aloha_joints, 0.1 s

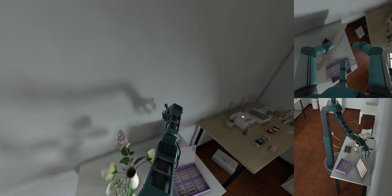R joints 55 59 50 27 -80 88, 486 -552 345, 7 -51 -86, -88 -43 19, 60, tips 0 -38 152, 33 19 152, -33 19 152. Torso joints 767. Base. Head -34 31. Camera 105 -50 935, 71 -47 -52, -55 -83 0
[0.957, 1.026, 0.876, 0.463, -1.400, 1.537, 0.40, 0.000, -0.038, 0.152, 0.033, 0.019, 0.152, -0.033, 0.019, 0.152, 0.767, 0.000, 0.000, 0.000, -0.585, 0.547]

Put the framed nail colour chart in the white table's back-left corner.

[0.956, 1.028, 0.873, 0.463, -1.399, 1.538, 0.41, 0.000, -0.038, 0.152, 0.033, 0.019, 0.153, -0.033, 0.020, 0.152, 0.763, 0.000, 0.000, 0.000, -0.585, 0.547]
